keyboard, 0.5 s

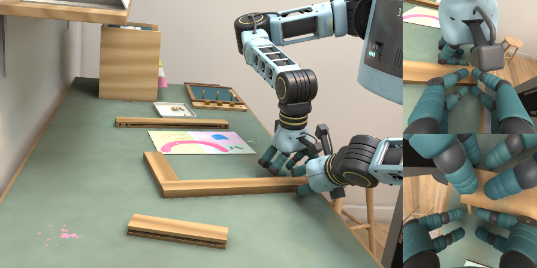R 237 397 962, 11 98 16, -87 17 -46, 16, tips 19 -16 109, 19 16 109, -19 16 109, -19 -16 109. L 259 367 883, -14 54 83, 95 -17 27, 4, tips 19 10 131, 19 -10 131, -19 -10 131, -19 10 131. Base. Camera 396, 3 31 95, 99 -10 0

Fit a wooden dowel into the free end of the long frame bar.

R> x10 thumb 0 5 0 index 0 -5 0 middle 0 -5 0 ring 0 5 0
